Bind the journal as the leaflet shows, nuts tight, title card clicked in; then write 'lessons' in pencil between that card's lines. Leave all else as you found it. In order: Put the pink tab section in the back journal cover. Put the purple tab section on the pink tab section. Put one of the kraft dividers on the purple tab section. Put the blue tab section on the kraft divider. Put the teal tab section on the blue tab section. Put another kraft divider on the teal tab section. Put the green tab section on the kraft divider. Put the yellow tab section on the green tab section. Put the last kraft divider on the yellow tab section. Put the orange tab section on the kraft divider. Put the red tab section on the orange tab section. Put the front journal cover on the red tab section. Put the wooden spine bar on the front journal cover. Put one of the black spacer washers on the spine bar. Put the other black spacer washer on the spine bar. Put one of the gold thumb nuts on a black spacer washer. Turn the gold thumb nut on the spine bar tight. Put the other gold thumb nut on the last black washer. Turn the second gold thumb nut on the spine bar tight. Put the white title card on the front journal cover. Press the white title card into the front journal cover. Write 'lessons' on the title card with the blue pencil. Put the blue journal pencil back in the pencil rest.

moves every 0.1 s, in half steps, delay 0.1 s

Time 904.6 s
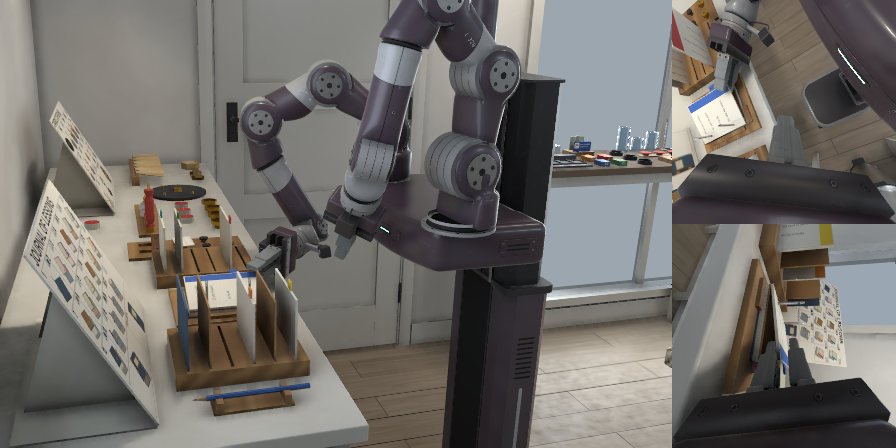C517 R464630592453514413505402481017e463558642 L507608565481585549589536473000e540494547

R527480549503486506500
R522456544508480517500
R516432538513474528500
R512412537516468536500
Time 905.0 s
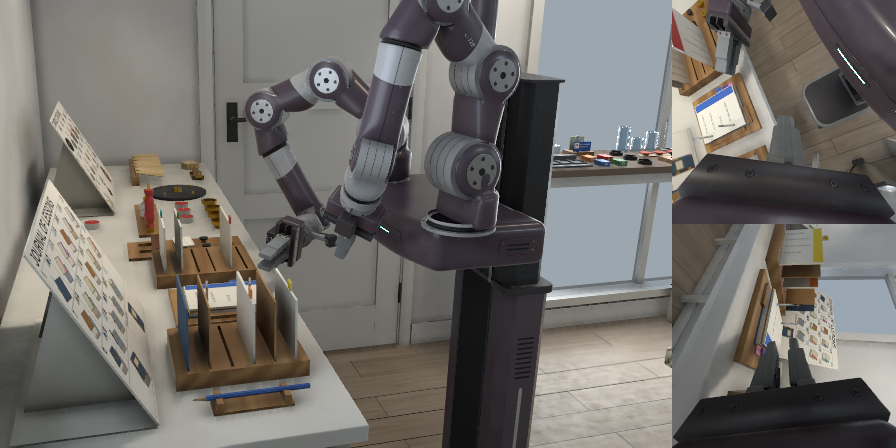C517 R469625602461515409513403479017e465553662 L507608566481585549589536473000e540494547

R508402539518462542500
R495408544520460544500
R479418548521458546500
R458434552521458546500
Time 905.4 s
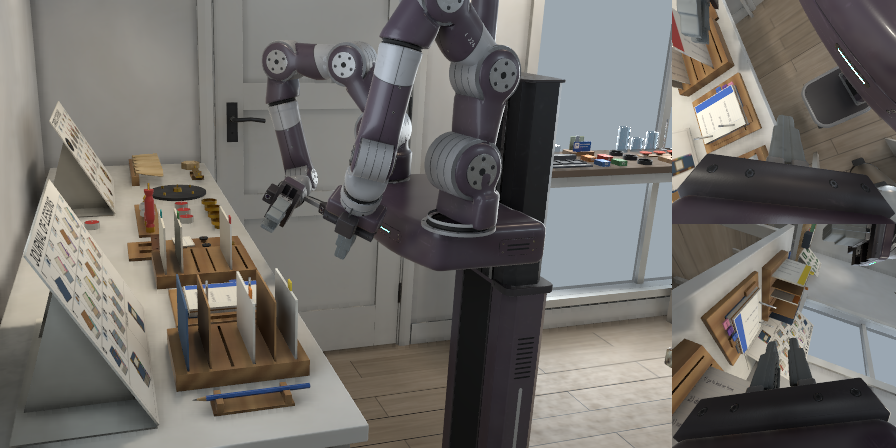C517 R470606611480520404545415473017e475526670 L507608566481585549589536473000e540494547

R440450554520458544500
R424464556518460542500
R412478557520460540500
R406490555518464538500
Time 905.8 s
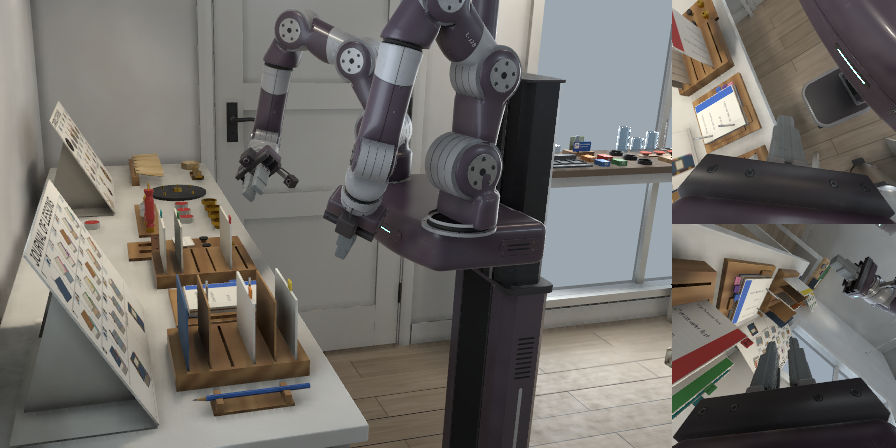C517 R458595623500532405577439479017e481512668 L507608565481585549589536473000e540494547

R400496552516466536500
R398502552516466536500
R398506550518466536500
R399512544518468536500
